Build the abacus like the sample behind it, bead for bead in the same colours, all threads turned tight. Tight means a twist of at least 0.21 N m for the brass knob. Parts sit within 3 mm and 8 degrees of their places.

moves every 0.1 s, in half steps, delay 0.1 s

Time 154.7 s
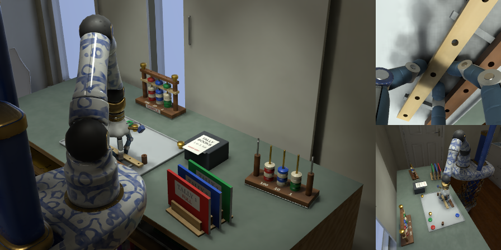C529 R432748652500600500431500428027t500474648i516510647m483510648e430617607

Ri495496499m499500499
Rt500505498i497497498m505497498
Rt500509497i495496496m509495496
Ri496496497m508495497
Rm504496499
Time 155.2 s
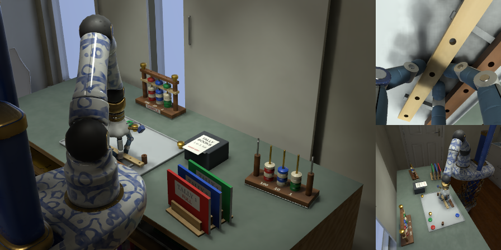C529 R432748652500600500431500428021t500475647i512509646m488509645e430617607

R500496500t500507498m501496499
R500476500i498495498m500495499
R505454498500502500500
R529436489500512500500
R559430480500524500500i499494499
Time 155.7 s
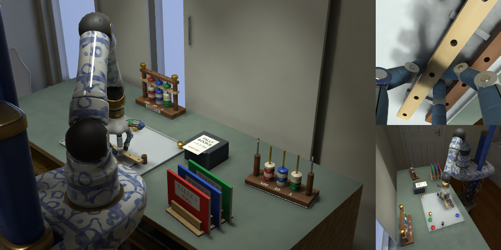C529 R433742651500600500430500428020t500474647i511508645m488508645e431612602

R590434469499540502500e530452453
R609440464499552502500
R617444461500564500500i496496498m504496498
R616446459498570499500
R615448460498576499500
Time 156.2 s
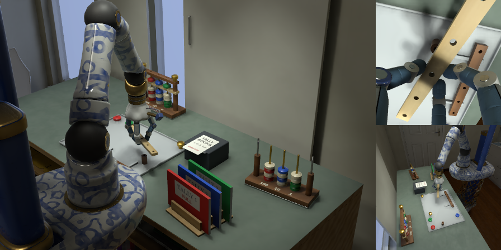C529 R455727644500600501409500459020t500474647i511508646m488508645e438602593

R612450461498578499500
R611452463500580500500
R610454462500582500500e519494485
R606456465500582500500
R604456464497582501500
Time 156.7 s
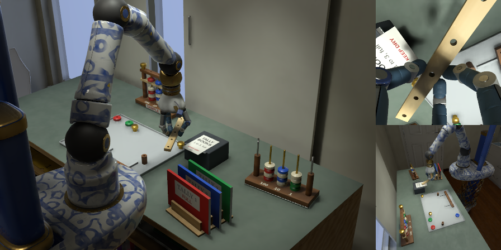C529 R487713632500600501406500535019t500474647i510508645m490508645e446598585

R606458465498582499500
R606462465498582499500
R606466465500580500500
R610470462500580500500e537524516
R617476461500582500500
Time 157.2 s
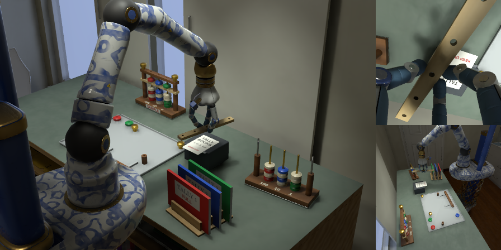C529 R514703622500600500455500589019t500474647i510508645m490508645e455601586

R618484460500580500500
R623494458500578500500
R627502455500576500500
R629510456499572497500
R626512457499566497500
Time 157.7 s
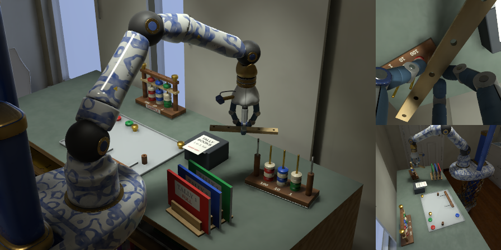C529 R542701613499600500517500599019t500474647i510508645m490508645e469611589

R615516460501554498500e588582489
R602518464501542498500
R570524477501526498500
R544526486501514498500
R519520494
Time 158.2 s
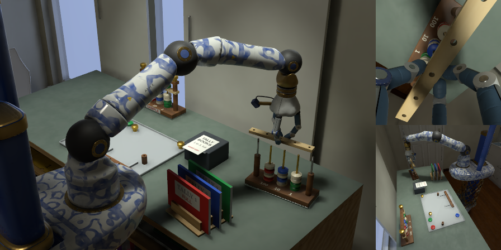C529 R570706602499600500559501581019t500474647i510508645m490508645e492633584

hold
hold
hold
R502508501
R503518499500498500500
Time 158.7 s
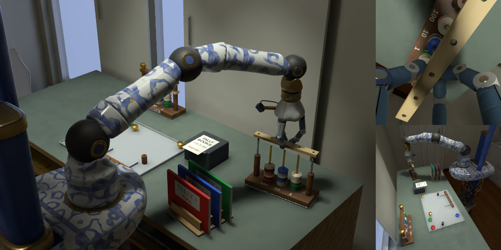C529 R571708602500600500560500580019t500474647i510508645m490508645e493634584

R503524499
R502522501
R502526501i499495498m500496499
R500530500i498496498m502497499
R500542500
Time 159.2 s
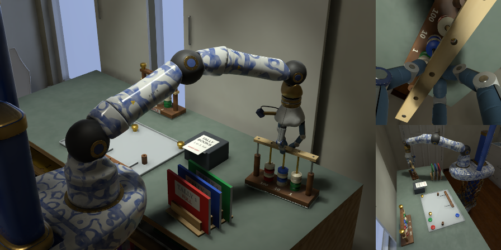C529 R572713602500600500559500581018t500474647i509508645m491508644e494636584

R500550500
R500546500
R500536500
R500520500
R500508500
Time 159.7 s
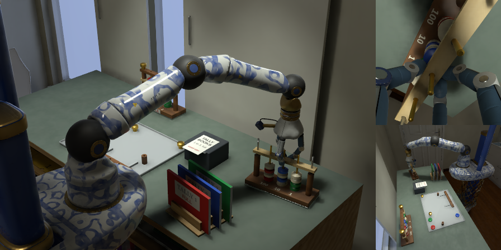C529 R572725602500600500559500581017t500474647i509508645m491508645e495641585

hold
hold
Rt500505498i499497499m501497499
Rt500502500i500499500m500499500
Rt500499500i501500500m499500500
Rt500499500i501501500m499501500
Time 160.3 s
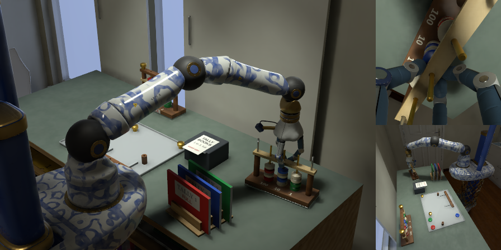C529 R572725602500600500559500581019t500473648i509508645m491508645e495641586

Rt500498499i502501500m498501500
Rt500498499i503501500m497501500
Rt500495500i507503501m492504501
Rt500493500i514506501m486506501
Rt500496500i513506501m487506501
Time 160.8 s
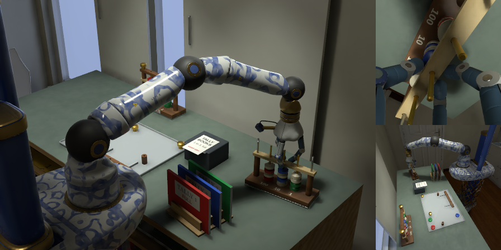C529 R572725602500600500559500581028t500469647i514511645m486511645e495641586

Rt500500499i510504501m490504501
Rt500503500
hold
Ri502500500
Rm499500500
hold
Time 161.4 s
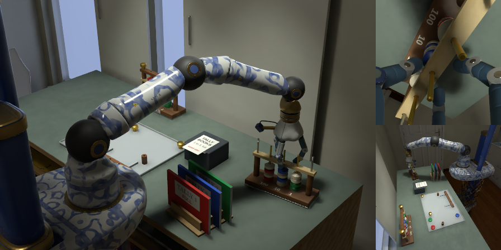C529 R572725602500600500559500581046t500469647i527515646m474516646e495641586

R500496500t500498500i503502500m497501500
R500476500t500496500i504503500m496502500
R500450500
R500422500i502501500m497501500
R497406501
R485414506500496500500e480462503
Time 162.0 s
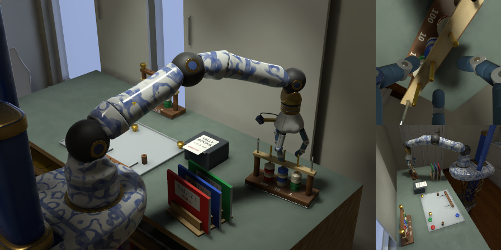C529 R572716602500600500559500581054t500465647i530518647m470518646e494637584

R466434513499494502500
R436460525499492502500
R408480534500490500500
R385494544500486500500
R375498550497484501500
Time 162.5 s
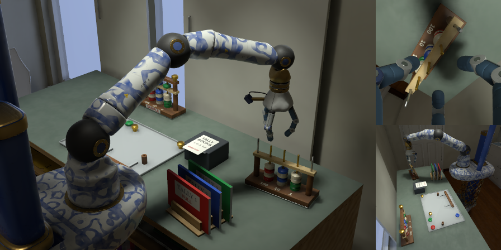C529 R560701607500600500554500584055t500465647i530518647m469518646e482623588

R371502553497482501500e402444521
R371506553499482502500e407454515
R370512550499480502500
R373516549499478502500
R372520551499476502500
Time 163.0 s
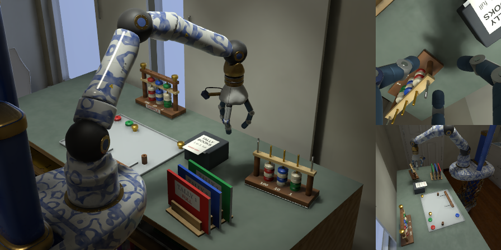C529 R524703622501600500538500592055t500465647i530518647m469518646e453606592

R372522551499476502500
R372522551499476502500e431484501
R372522551499476502500e433490502
R374522552499476502500e440494501
R375524550502476501500e444496502
